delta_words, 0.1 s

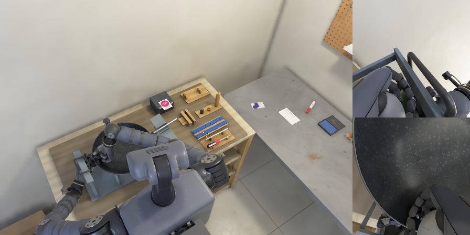R -387 1300 756, -80 49 -34, 49 87 11, 0, tips 16 34 107, 19 52 108, 7 44 67, -10 41 60, -21 41 54. L -391 1301 760, 82 -35 45, 53 14 -84, 0, tips 17 -36 105, 19 -55 108, 7 -44 65, -10 -43 57, -22 -41 52. Base. Camera 1478, 1 78 62, 100 -2 0

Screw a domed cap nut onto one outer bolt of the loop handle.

R right 1 away 1 tipaway 20 ccw 12 tipleft 9 open 4t500496500i500504500m500500500r500500500l501500500 L right 1 up 1 tipaway 0 open 1t501497499i501504498m500500500r500500500l500500500 B500500500
